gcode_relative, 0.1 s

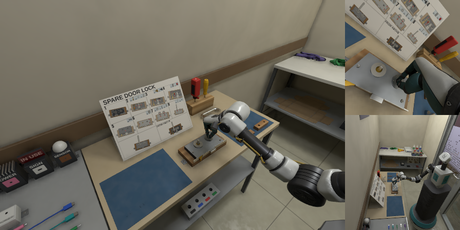R 574 -338 869, 3 -1 -100, 97 -24 3, 0, tips 16 35 124, 17 51 125, 6 45 63, -10 43 56, -22 42 51. Base. Camera 320 224 1452, 52 -60 -61, -77 -64 -3

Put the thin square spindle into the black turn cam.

M100 (thumb) 0.0 -3.1 0.5
M100 (index) -0.5 2.3 0.6
